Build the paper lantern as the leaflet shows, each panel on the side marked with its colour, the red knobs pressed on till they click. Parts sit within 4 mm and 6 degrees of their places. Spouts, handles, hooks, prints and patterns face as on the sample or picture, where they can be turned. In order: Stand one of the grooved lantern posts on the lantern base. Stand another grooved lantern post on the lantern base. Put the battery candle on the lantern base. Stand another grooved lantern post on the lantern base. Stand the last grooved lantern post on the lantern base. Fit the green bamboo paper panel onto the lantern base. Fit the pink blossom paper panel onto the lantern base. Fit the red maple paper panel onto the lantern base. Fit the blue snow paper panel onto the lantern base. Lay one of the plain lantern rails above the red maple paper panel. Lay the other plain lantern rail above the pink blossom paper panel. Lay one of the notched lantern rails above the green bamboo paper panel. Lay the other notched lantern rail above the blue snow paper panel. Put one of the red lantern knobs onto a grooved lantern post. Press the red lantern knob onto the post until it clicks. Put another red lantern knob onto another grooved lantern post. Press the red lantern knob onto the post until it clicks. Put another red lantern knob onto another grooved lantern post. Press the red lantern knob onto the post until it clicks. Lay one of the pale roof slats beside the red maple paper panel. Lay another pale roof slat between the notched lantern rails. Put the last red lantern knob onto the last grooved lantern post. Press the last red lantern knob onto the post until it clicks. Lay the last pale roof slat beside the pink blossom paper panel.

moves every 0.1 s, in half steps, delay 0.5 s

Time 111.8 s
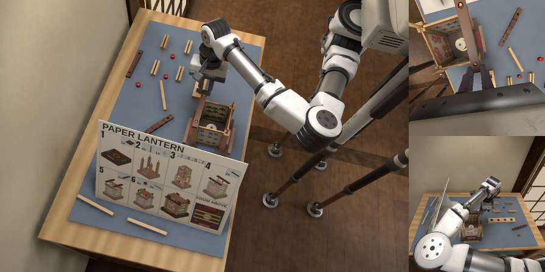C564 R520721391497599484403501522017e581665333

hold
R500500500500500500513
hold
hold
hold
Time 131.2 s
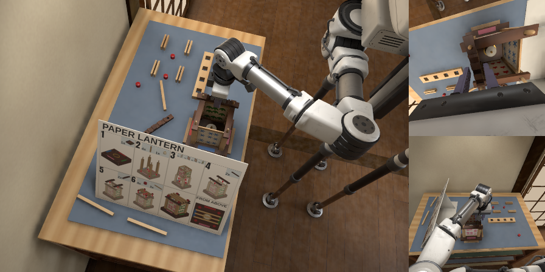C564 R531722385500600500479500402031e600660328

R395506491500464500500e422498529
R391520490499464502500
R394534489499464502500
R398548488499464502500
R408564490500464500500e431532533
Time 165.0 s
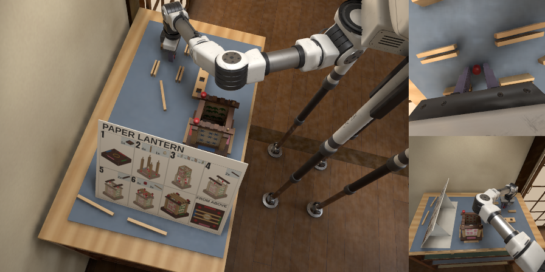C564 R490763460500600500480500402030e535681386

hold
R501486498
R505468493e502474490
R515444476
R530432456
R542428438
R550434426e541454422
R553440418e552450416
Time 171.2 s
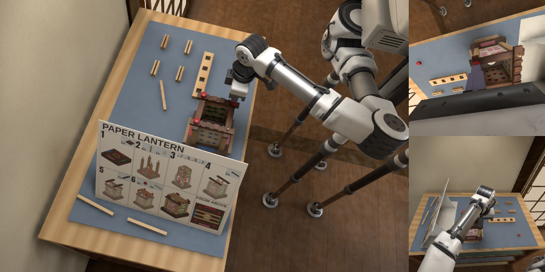C564 R543714382500600500478500402000e614655327

R500514500
R500520500
R499526502
R501530503
R502536501
R500540500
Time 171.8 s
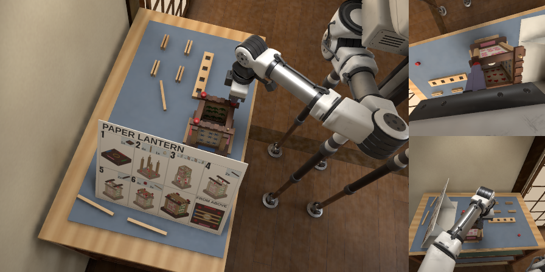C564 R543716382500600500478500402000e614655327

R500542500
hold
hold
R500518500
R499496502501502498500
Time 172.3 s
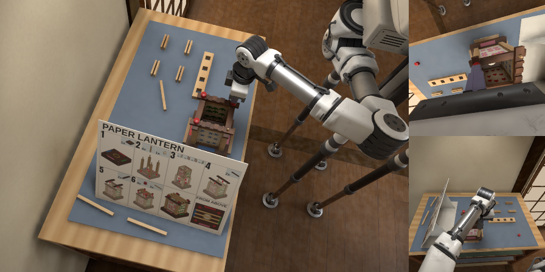C564 R543716382499600500478500402000e614655327

R489484504501504498500e492488503
R480478511500510500521e479486504
R454480526500520500500e441488509
R428490540500530500500e409498515
R407496549500534500500e389500524
R401500551500538500500e386508531
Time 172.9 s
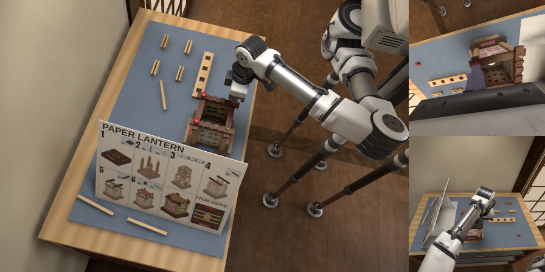C564 R543716382500600500477500403000e614656327

R401500551500540500500e390510537
R401504553499540502500e397512542
R399512552499538502500e403514547
R401524551499538502500e408522551
R408540547499540502500e417528551
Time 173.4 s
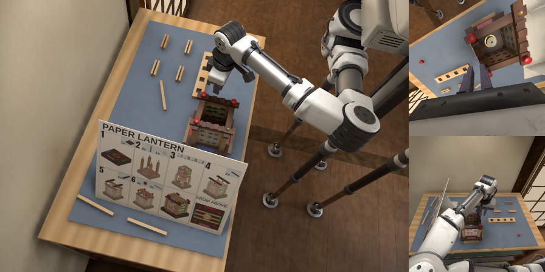C564 R527712391500600500457500410021e597654330

R415556544502540501500
R428574536502540501500
R442590529499540502500
R455600522499540502500e464556528
R467606516499538502500e472550525
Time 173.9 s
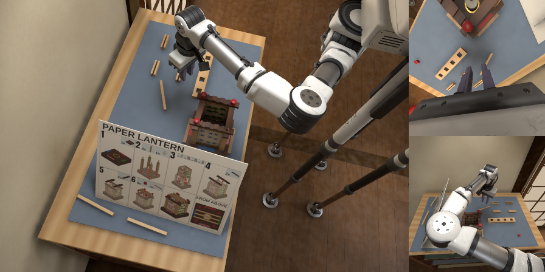C564 R502715404500600500429500430021e570657342

R478606510501536503500e482552516
R489600506501534503500
R495576502500528500500
R499550502500518500500
R499524502
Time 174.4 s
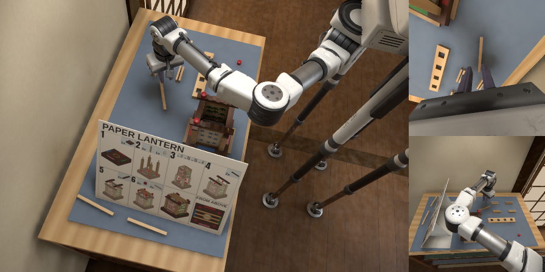C564 R486736412501600500409501459021e555670353

hold
R501500498500502500500
hold
R500500500500500500500
R500506500
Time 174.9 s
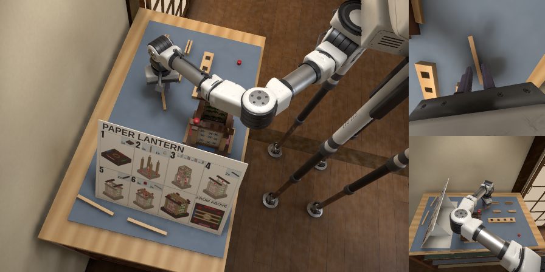C564 R484756413501600500402501481021e551681356

R498516499
R498526499
R498530499e495508507
R500526500
R500518500
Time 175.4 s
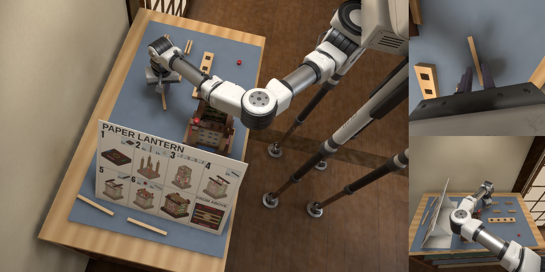C564 R484756413501600500402501482021e551682356

R500512500
hold
hold
R500500500500500500479
hold
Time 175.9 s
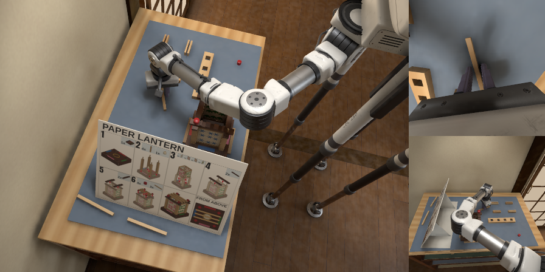C564 R484762413501600500402501482021e551684357

hold
hold
hold
hold
hold
hold
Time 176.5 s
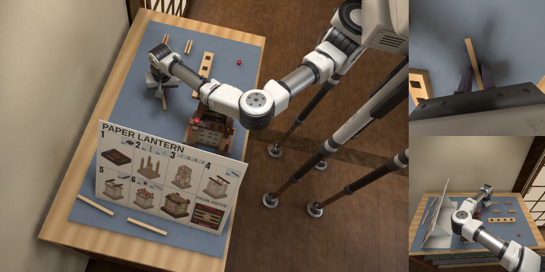C564 R484763412501600500402501482018e551685357

R500484500500502500500
R503464499500504500500
R510436491500508500500
R520414480500512500500e521450472
R529402469500514500500
R540402459500514500500
R549408452501516498500
R554412447501516498500e559448454
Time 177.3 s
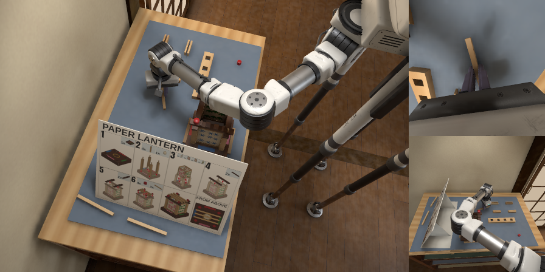C564 R484760413500600500401500483009e551683356

R558416442501516498500
R559420439500514500500
R563424436500514500500
R564430434499516497500e578466462
R567436431499516497500e586468463
